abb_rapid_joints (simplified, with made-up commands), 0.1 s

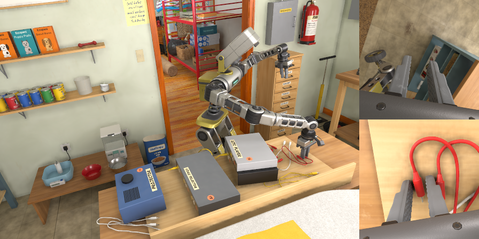R joints 79 21 -93 50 -94 78 56, 584 -186 24, 0 0 -100, -43 -90 0, 20. L joints 90 88 -63 119 -84 107 -87, 341 403 273, 16 5 -98, 88 -46 12, 24. Torso joints 397. Base. Camera 637 -1438 897, -51 73 -47, 85 52 -10
T_ROB_R: MoveAbsJ [78.7,20.7,-92.9,49.9,-93.6,77.9,55.6], v10, fine, tool0;
T_ROB_R: g_MoveTo 20.5;
T_ROB_L: MoveAbsJ [90.4,88.4,-63.5,118.8,-84.3,106.9,-86.7], v10, fine, tool0;
T_ROB_L: g_MoveTo 24.0;
Set_torso [397.0];
Set_base [0.0,0.0,0.0];

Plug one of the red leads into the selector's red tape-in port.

T_ROB_R: MoveAbsJ [78.5,20.6,-93.0,49.8,-93.7,77.6,55.6], v30, fine, tool0;
T_ROB_L: MoveAbsJ [90.4,88.4,-63.5,118.7,-84.3,106.9,-86.7], v10, fine, tool0;
